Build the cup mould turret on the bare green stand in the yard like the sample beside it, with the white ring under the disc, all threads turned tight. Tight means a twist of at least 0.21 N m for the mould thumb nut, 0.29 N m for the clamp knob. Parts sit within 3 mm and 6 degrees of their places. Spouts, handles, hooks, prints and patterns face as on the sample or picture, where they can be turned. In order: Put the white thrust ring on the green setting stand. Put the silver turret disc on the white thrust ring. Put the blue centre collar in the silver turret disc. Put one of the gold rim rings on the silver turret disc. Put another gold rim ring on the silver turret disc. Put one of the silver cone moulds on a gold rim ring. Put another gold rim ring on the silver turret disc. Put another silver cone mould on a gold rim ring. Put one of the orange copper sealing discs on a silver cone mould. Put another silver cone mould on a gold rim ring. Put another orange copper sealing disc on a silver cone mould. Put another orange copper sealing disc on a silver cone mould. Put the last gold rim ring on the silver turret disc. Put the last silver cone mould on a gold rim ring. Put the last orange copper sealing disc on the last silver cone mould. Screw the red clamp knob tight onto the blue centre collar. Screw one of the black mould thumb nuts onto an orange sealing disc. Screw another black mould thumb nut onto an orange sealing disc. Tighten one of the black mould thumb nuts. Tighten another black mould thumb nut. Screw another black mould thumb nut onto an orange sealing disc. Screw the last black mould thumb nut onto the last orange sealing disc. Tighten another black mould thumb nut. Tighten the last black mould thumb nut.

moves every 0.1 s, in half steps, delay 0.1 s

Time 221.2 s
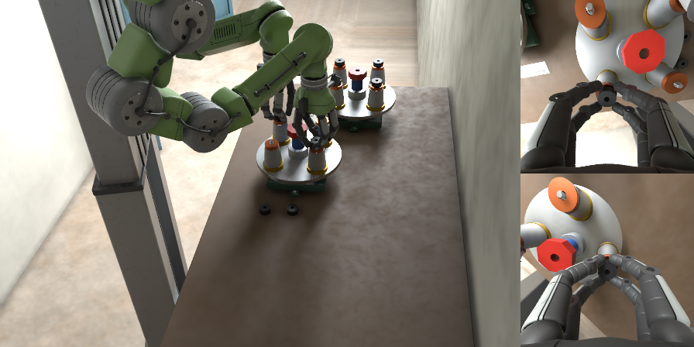C539 R514706528500600500576500435004t518491647i518510647m482510647r482490647e455657480 L493706560500600500471500404019t518518647i518483647m482482646r482518646e422662585

R500500500500506500500t500506497i500492496m500493496r500508496 L499500498501392502500m500501500r500499500
R499500498500528500500t500508496i500490495m500491495r500511495 L499500498501382502500i500501500
R499500498500556500500m500490496r500510496 L500498500500380500500r500499500
R499498498500588500500 L500498500500380500500
R500498500500608500500i500492497r500509497 L499500498500380500500
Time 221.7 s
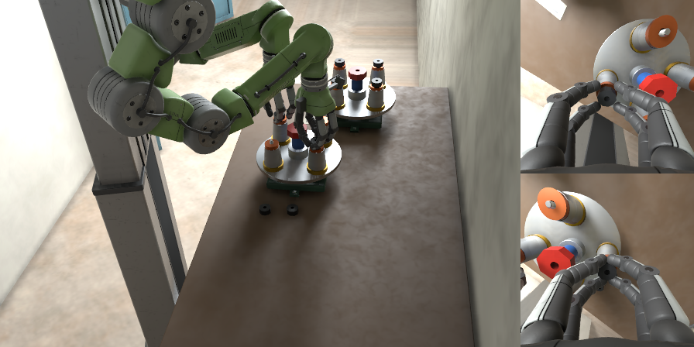C539 R515706528500600500556500417000t519494646i518507645m482507645r482493646e456659480 L493706560500600500562500422019t518517646i518483647m482483647r482518646e424667584

R500498500500620500500 L499500498500378500500e504508499
R500498500500624500500t500506497i500491496m500492496r500509496 L499500498500380500500
R499498498500624500500t500507497i500490495m500490495r500510495 L499500498500380500500e500496500
R499498498500624500500m500489495r500511495 L500500500500380500500
R500498500500624500500t500508497i500489495 L498500501500378500500e500494500
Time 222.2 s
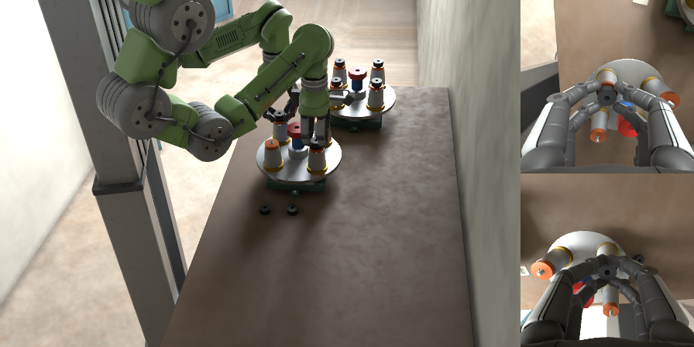C539 R514706528500600500455500411000t519494646i518506645m482507645r482494646e457664481 L493706560500600500599500516019t518517646i518483647m482483647r482517646e424668584

R500498500500622500500e504506505 L499500498500378500500
R499498498500622500500 L497498497500378500500e502496499
R499498498500624500500m500489495r500511495e501496502 L499498498500380500500e500494500
R500498500500624500500e500492500 L498500501500380500500e500494500
R497498500500624500500 L500500500500378500500e502498499
